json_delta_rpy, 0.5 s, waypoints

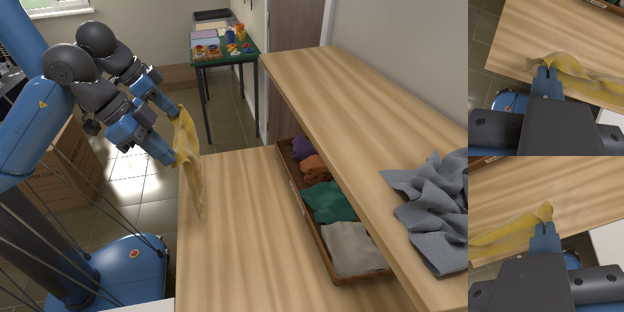R 483 -180 337, 49 -8 -87, -16 -99 0, 2. L 483 14 338, 50 9 -86, 18 -98 0, 2. Base. Camera 590 -596 668, 5 76 -65, 99 -13 -8

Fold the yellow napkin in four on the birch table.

{"right": {"position": {"x": -0.1, "y": -0.1, "z": 0.0}, "grip": 0.04}, "left": {"position": {"x": -0.1, "y": 0.0, "z": 0.1}, "grip": 0.00}, "base": {"forward": -0.1, "left": 0.0, "turn_left": 0.0}}
